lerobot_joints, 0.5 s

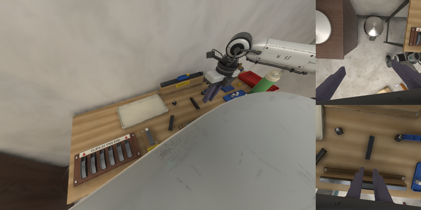R joints 88 105 -90 126 -91 88 34, 275 -453 905, 0 1 -100, -23 -97 -1, 24. L joints 15 122 -4 99 122 -97 6, 323 493 1125, 0 0 -100, 0 -100 0, 128. Torso joints 349. Base. Head -35 52. Camera 132 -43 1311, 50 -35 -79, -57 -82 0
{"right_j1.pos": 88.0, "right_j2.pos": 105.2, "right_j3.pos": -90.3, "right_j4.pos": 126.4, "right_j5.pos": -90.5, "right_j6.pos": 87.6, "right_j7.pos": 34.5, "right_grip.pos": 19, "left_j1.pos": 15.5, "left_j2.pos": 121.6, "left_j3.pos": -3.9, "left_j4.pos": 99.0, "left_j5.pos": 122.5, "left_j6.pos": -97.4, "left_j7.pos": 5.6, "left_grip.pos": 100, "t1.pos": 349.0, "forward.pos": 0.0, "left.pos": 0.0, "turn_left.pos": 0.0, "pan.pos": -34.9, "tilt.pos": 52.1}

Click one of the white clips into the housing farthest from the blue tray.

{"right_j1.pos": 88.8, "right_j2.pos": 120.0, "right_j3.pos": -94.5, "right_j4.pos": 111.6, "right_j5.pos": -91.4, "right_j6.pos": 84.7, "right_j7.pos": 5.5, "right_grip.pos": 19, "left_j1.pos": 15.4, "left_j2.pos": 121.6, "left_j3.pos": -3.9, "left_j4.pos": 99.0, "left_j5.pos": 122.4, "left_j6.pos": -97.3, "left_j7.pos": 5.7, "left_grip.pos": 100, "t1.pos": 349.8, "forward.pos": 0.0, "left.pos": 0.0, "turn_left.pos": 0.0, "pan.pos": -34.9, "tilt.pos": 52.1}
